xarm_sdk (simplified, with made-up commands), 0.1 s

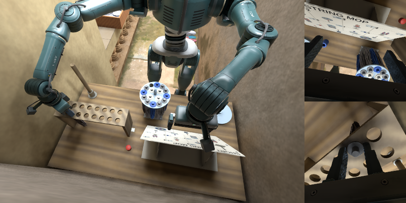R 554 -480 212, -1 1 -100, -45 -89 -1, 29. L 608 58 373, 0 1 -100, 1 -100 -1, 110. Base. Camera 778 -46 841, -48 -6 -87, -15 99 2
right.set_servo_cartesian([553.6, -479.9, 211.7, -179.6, 0.6, -26.9])
right.set_gripper_position(226)
left.set_servo_cartesian([608.3, 58.5, 373.3, -179.6, -0.1, 0.6])
left.set_gripper_position(850)
base.move(0.0, 0.0, 0.0)

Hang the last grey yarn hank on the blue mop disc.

right.set_servo_cartesian([553.7, -479.8, 210.5, -179.6, 0.6, -27.2])
base.move(-0.1, 0.0, 0.0)
